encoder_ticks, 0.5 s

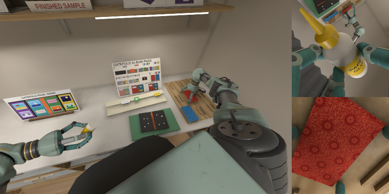R joints 49 60 -61 37 108 -83 -81, 428 -667 22, 0 0 -100, 22 98 0, 131, tips 0 -73 146, 63 37 147, -64 37 146. L joints 12 37 -6 126 128 -91 -115, 358 106 257, 4 -94 -34, 99 0 12, 35, tips 0 34 146, 18 -11 144, -17 -13 144. Torso joints 493. Base. Head -29 49. Camera 93 -39 685, 58 -31 -75, -48 -88 0
2611,2731,1356,2468,3277,1100,1130,131,0,-73,146,63,37,147,-64,37,146,2181,2468,1979,3484,3509,1007,745,35,0,34,146,18,-11,144,-17,-13,144,493,0,0,2048,1723,2602

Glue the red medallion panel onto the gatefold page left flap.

2610,2731,1356,2468,3276,1101,1130,107,0,-64,147,55,32,147,-55,32,147,2181,2468,1979,3483,3509,1007,745,20,0,4,133,14,5,139,-10,8,136,493,0,0,2048,1723,2602
